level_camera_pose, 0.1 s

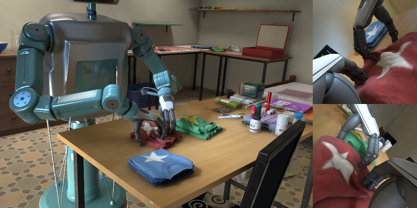R -1 417 979, 20 98 9, 89 -22 40, 62, tips 15 8 125, 21 85 125, 4 85 125. L 58 417 1085, 5 98 -20, -24 21 95, 67, tips 15 -6 124, 21 -88 125, 4 -88 125. Base. Camera 440, 1 28 96, 100 -4 0
R500604495520598509589478540062t500500500i500500500m500500500 L515604521505598480476521595067t500500500i500500500m500500500 B500500500

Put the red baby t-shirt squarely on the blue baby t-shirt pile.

R500605495521597510589477540047t501513499i500493500m500496500 L515605521505598479476521595061t500496500i500503500m500502500
